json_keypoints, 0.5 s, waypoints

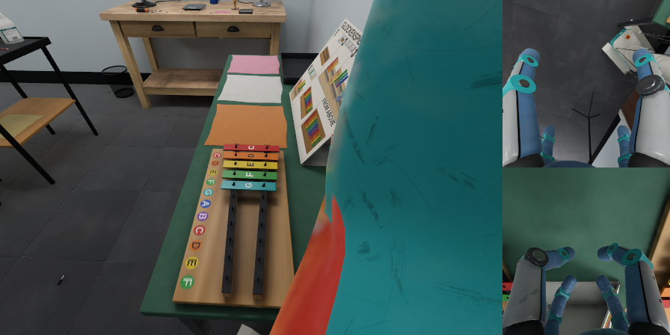R 97 -458 87, 0 -1 -100, 95 -30 1, 41, tips 0 -27 123, 27 0 123, 0 27 123, -27 0 123. L 485 271 509, -1 -1 -100, 0 -100 1, 126, tips 0 73 123, 73 0 123, 0 -73 123, -73 0 123. Base. Head -60 45. Camera 116 -71 424, 35 -61 -71, -87 -50 0
{"right": {"points": [96.8, -456.9, 207.0, 68.3, -449.1, 86.7, 126.5, -467.5, 87.2], "thumb": [0.0, -27.1, 123.1], "index": [27.0, 0.0, 123.2], "middle": [0.0, 27.2, 123.1], "ring": [-27.4, 0.0, 123.5]}, "left": {"points": [485.6, 271.7, 628.8, 485.1, 197.8, 509.3, 484.9, 343.9, 508.2], "thumb": [0.0, 72.7, 123.1], "index": [72.8, 0.0, 123.1], "middle": [0.0, -72.8, 123.1], "ring": [-72.8, 0.0, 123.1]}, "base": [0.0, 0.0, 0.000], "head": [-1.047, 0.784]}

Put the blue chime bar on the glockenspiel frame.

{"right": {"points": [-11.1, -539.7, 188.6, -39.9, -531.9, 68.4, 18.6, -550.4, 68.8], "thumb": [0.0, -27.0, 123.8], "index": [27.2, 0.0, 123.4], "middle": [0.0, 27.7, 123.5], "ring": [-27.6, 0.0, 123.6]}, "base": [0.2, 0.0, 0.000], "head": [-1.047, 0.783]}
